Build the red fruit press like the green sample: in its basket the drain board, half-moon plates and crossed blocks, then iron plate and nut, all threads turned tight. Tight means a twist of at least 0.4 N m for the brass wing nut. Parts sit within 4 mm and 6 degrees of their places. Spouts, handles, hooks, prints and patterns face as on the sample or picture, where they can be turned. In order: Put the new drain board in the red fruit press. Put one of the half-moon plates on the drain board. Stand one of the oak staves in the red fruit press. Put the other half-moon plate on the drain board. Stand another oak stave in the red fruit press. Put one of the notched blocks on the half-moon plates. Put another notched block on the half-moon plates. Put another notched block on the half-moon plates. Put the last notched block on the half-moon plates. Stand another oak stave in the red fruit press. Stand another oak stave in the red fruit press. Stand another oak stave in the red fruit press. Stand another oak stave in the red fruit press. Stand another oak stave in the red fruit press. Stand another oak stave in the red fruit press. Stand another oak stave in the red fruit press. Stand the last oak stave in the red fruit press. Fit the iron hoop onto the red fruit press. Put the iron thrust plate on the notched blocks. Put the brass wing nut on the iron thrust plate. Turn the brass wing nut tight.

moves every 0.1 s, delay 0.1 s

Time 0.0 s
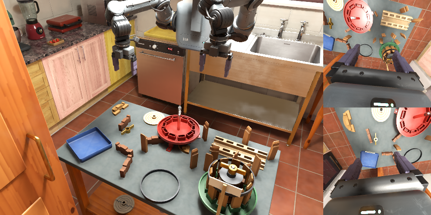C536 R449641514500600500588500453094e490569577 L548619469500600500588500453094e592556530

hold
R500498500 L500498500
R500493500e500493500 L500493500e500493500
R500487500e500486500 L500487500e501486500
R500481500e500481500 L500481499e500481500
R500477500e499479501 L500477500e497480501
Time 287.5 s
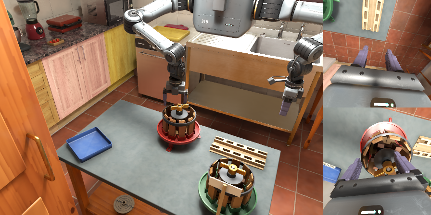C536 R513687508500600499599500488094e460590550 L632665466500600500547500588051e694574496

R487500465
R474500474
R466500487
R463501503
R467501517
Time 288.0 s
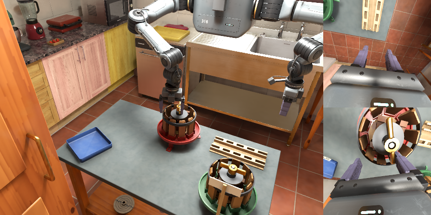C536 R505687493500600500599500489094e464588546 L632665465500600500547500588051e694574496

R478500529
R492500536e478498525
R507501536e486499517
R521501530e496503506
R533501518e506506494
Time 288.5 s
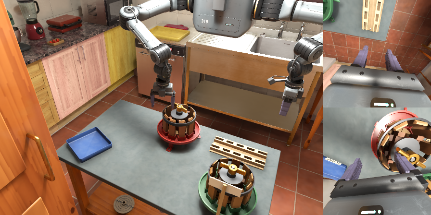C536 R496687508500600499599500488094e453587558 L632665465500600500547500588051e694574496

R537501503e515506483
R535501487e523505475
R527501475e525502474
R513500466
R501499465
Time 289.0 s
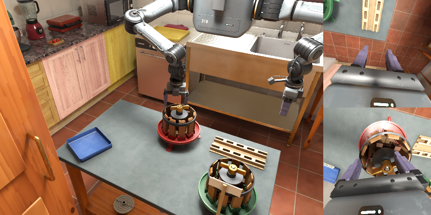C536 R513688507500600499599500488094e461590549 L632665465500600500547500588051e694574496

R493499474
R490500486
R493501495
hold
R500500500
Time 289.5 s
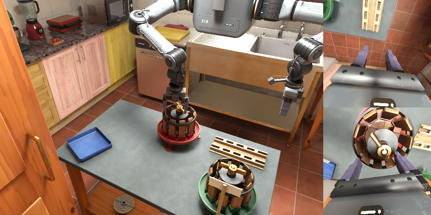C536 R511688495500600500599500489094e466589545 L632665465500600500547500588051e694574496

hold
R499500499
R498500498
R496500497
R495500497
R495500497
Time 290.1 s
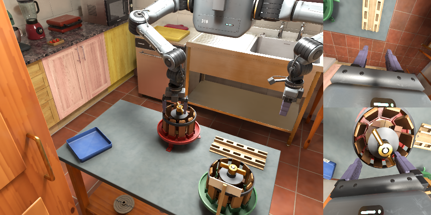C536 R510688494500600499599500489094e466589545 L632665465500600500547500588051e694574496

R495500497
R495500497
R495500498
R495500499
R495500499
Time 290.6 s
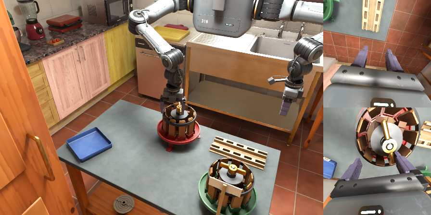C536 R508688493500600499599500489094e465589545 L632665465500600500547500588051e694574496

R494501499
R494501499
R494500500
R494500500
R494500500
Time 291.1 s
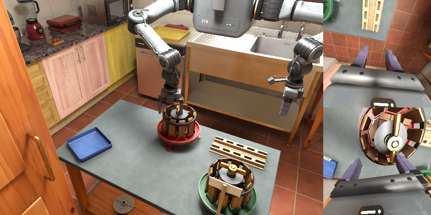C536 R505688493500600499599500489094e464589546 L632665465500600500547500588051e694574496

R494500501
R494500501
R495500501
R495500502
R494500502
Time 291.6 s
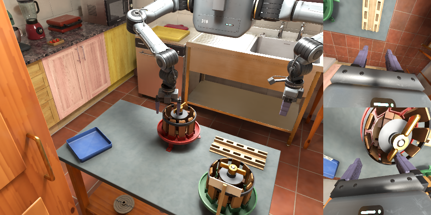C536 R502688493500600499599500489094e463589547 L632665465500600500547500588051e694574496

R494500502
R495500503
R496500503
R496500503
R495500504
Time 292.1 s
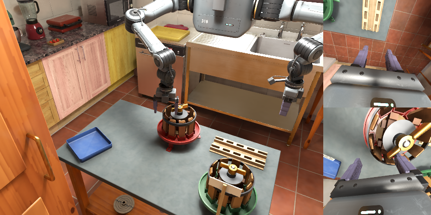C536 R499688494500600499599500488094e461589549 L632665465500600500547500588051e694574496

R495500504
R496500504
R497500504e497495502
R496500505e497496502
R497500505
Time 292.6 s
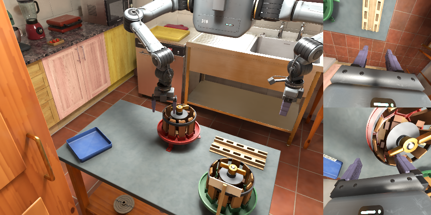C536 R497688496500600499599500488094e459588551 L632665465500600500547500588051e694574496

R497500505
R498500504
R498500505
R498500505
R498500506
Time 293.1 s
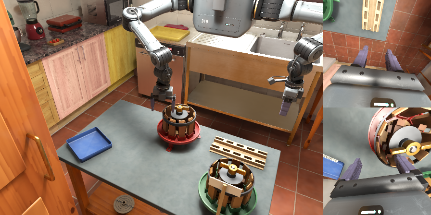C536 R496688499500600499599500488094e457587553 L632665465500600500547500588051e694574496

R499500505
R499500506
R499500506
R499500506
R500500505
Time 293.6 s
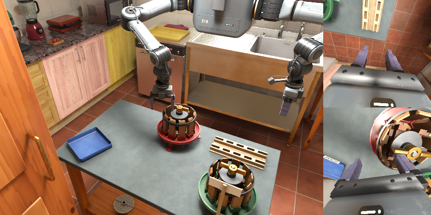C536 R495688502500600499599500488094e455587555 L632665465500600500547500588051e694574496

R501500505
R501500506
R501500506
R501500506
R501500505
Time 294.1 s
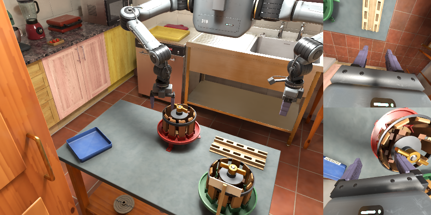C536 R495688505500600499599500488094e453588557 L632665465500600500547500588051e694574496

R502500505
R503500505
R503500505
R503500505
R503500505
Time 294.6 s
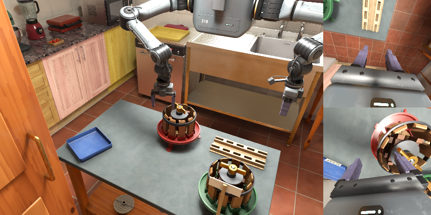C536 R496688508500600499599500488094e453588558 L632665465500600500547500588051e694574496

R504500505
R504500504
R504500504
R504500504
R504500504
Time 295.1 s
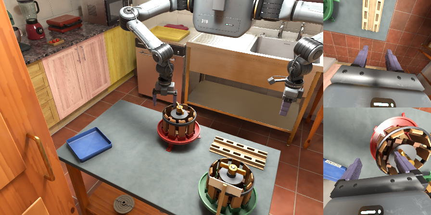C536 R498688510500600499599500488094e452588558 L632665465500600500547500588051e694574496

R505500503
R505500502
R505500502
R505500502
R506500502
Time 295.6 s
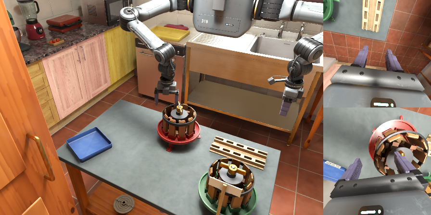C536 R501688511500600499599500488094e453589558 L632665465500600500547500588051e694574496

R505500502
hold
R502500501
hold
hold
R502500501
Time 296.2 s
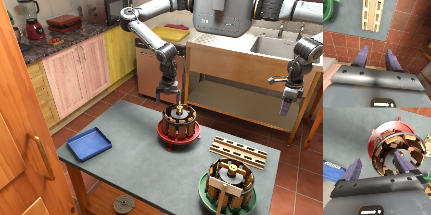C536 R502688512500600499599500488094e453589558 L632665465500600500547500588051e694574496

R504500501
R506500501
R508501501
R509501501
R509501501
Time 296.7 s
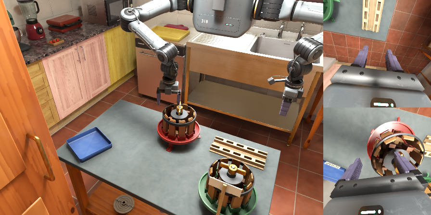C536 R503688512499600499599501488093e454590557 L632665465500600500547500588051e694574496

R511501501e503499496
R512501500e503497495
R514501500e504500495
R515501499
R517501498
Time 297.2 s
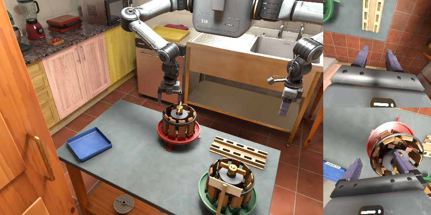C536 R504688512498600499599502487091e455589555 L631665465500600500547500588051e694574496

R518501497
R503501500500500499500
hold
hold
R505501499
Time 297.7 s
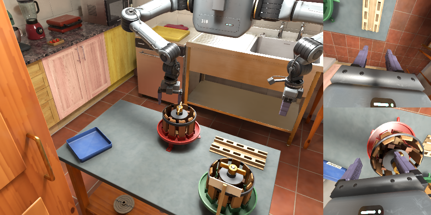C536 R504688512497600500599503486092e455589555 L632665465500600500547500588051e694574496

hold
hold
R502500499
R500497499
R500484499
R499470499e496477500
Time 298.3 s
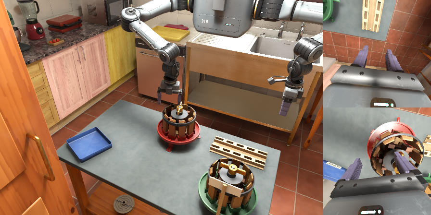C536 R504688512498600500599502487093e455589555 L632665465500600500547500588051e694574496

R493464505e491467506
R484466515e484468517
R470476528e475476534
R459485538e471479548
R454488542e471483558
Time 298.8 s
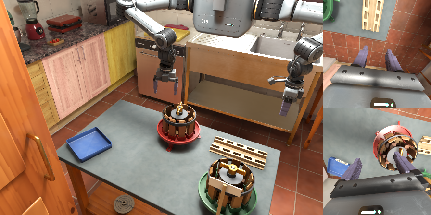C536 R497672519498600499599502487094e447575564 L632665465500600500547500588051e694574496

R454490542500500499500e475490564
R454490543e480494568
R453490543501500499500e486495570
R453491544
R454490543
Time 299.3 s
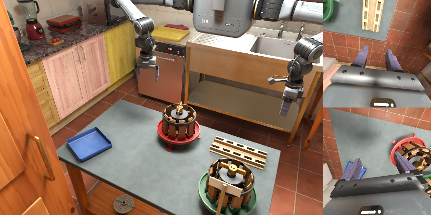C536 R471666542500600499599500487094e435569599 L632665465500600500547500588051e694574496

R456490542
R459491538500500500500
R471494527
R484497515
R493499505
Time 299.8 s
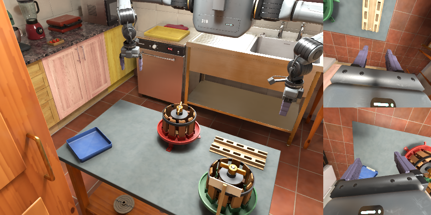C536 R450661563501600499599499487094e438573632 L632665466500600500547500588051e694574496

hold
hold
R500500500
hold
hold
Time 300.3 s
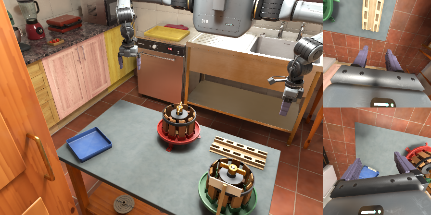C536 R448661564500600500599500487094e438573634 L632665465500600500547500588051e694574496

hold
hold
hold
hold
hold
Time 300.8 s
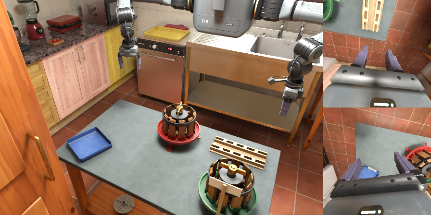C536 R448661564500600500599500487094e438573634 L632665465500600500547500588051e694574496

done
